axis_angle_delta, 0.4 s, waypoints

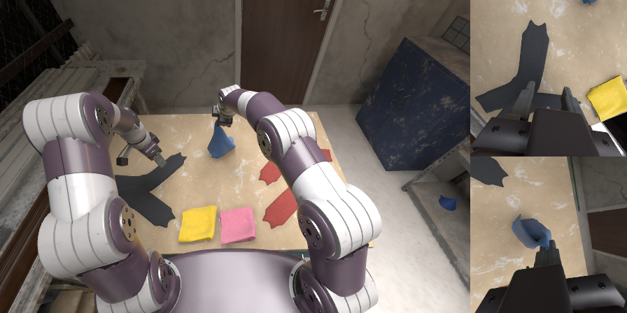R 631 54 1052, 51 19 -84, 86 -5 51, 3. L 478 296 993, 15 -7 -99, -60 -80 -3, 50. Base. Head 0 52. Camera 19 1 1600, 62 0 -79, 0 -100 0

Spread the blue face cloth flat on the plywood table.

right position: -4.5 0.1 -4.3; rotation: -0.35 0.94 -0.01 6.8; gripper: 0.0
left position: 0.0 0.8 -0.7; rotation: 0.45 0.64 0.62 3.1
base: 0.0 0.0 0.0
